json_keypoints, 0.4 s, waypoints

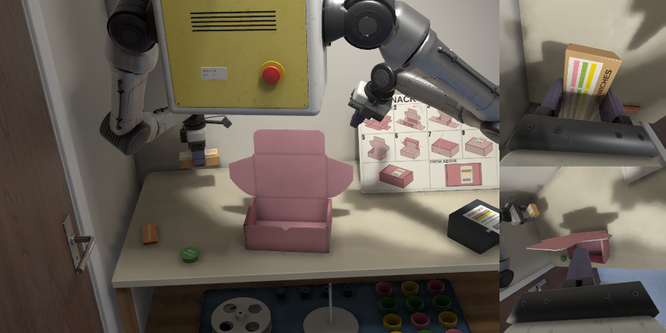R 348 -200 328, 29 49 -82, 3 -86 -50, 0. L 488 290 130, 0 -1 -100, -96 -28 0, 57. Base. Camera -1151 -263 1028, 85 20 -48, 19 -98 -7
{"right": {"points": [312.7, -258.1, 427.2, 347.3, -191.1, 333.4, 347.8, -208.4, 323.3]}, "left": {"points": [488.0, 291.8, 250.4, 450.8, 279.4, 130.6, 525.2, 301.0, 130.3]}, "base": [0.0, 0.0, 0.000]}

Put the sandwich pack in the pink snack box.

{"right": {"points": [312.6, -258.3, 427.3, 347.3, -191.1, 333.5, 347.8, -208.7, 323.3]}, "left": {"points": [440.6, 268.1, 240.2, 412.7, 239.9, 120.9, 468.8, 289.8, 119.6]}, "base": [-0.1, 0.0, 0.000]}
